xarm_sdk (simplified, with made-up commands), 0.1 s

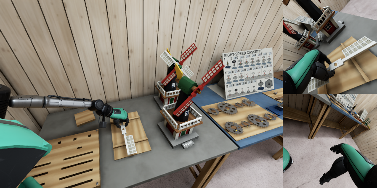R 115 -449 791, 1 1 -100, 100 0 1, 96, tips 15 -12 123, 21 106 124, 4 106 125, -13 107 122, -28 104 102. L 455 373 901, 10 6 -99, -73 68 -4, 8, tips 14 -30 124, 16 -63 126, 6 -44 66, -9 -40 58, -21 -40 53. Base. Head 29 34. Camera 83 42 1466, 72 40 -57, 48 -88 -1
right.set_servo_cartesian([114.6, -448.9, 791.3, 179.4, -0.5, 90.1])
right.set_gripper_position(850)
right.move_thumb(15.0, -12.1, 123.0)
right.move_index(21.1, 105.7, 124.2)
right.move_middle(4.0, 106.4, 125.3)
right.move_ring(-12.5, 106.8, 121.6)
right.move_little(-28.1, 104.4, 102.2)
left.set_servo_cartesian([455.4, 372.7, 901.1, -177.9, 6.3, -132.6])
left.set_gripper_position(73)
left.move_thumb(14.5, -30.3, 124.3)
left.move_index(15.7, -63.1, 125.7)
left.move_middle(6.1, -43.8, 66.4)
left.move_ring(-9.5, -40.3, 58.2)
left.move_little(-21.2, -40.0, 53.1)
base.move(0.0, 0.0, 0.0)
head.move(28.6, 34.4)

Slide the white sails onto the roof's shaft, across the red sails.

right.set_servo_cartesian([114.9, -448.8, 791.4, 179.5, -0.5, 90.1])
right.move_thumb(14.9, -12.0, 123.1)
right.move_index(21.1, 105.6, 124.3)
right.move_middle(3.9, 106.3, 125.3)
right.move_ring(-12.6, 106.7, 121.6)
right.move_little(-28.2, 104.3, 102.2)
left.set_servo_cartesian([451.4, 351.1, 915.0, -176.0, 9.9, -130.3])
left.set_gripper_position(0)
left.move_thumb(17.5, -52.3, 116.3)
left.move_index(19.3, -40.7, 117.6)
left.move_middle(6.1, -43.9, 63.4)
left.move_ring(-9.5, -41.1, 56.6)
left.move_little(-21.2, -41.0, 51.1)
base.move(-0.1, 0.1, 0.0)
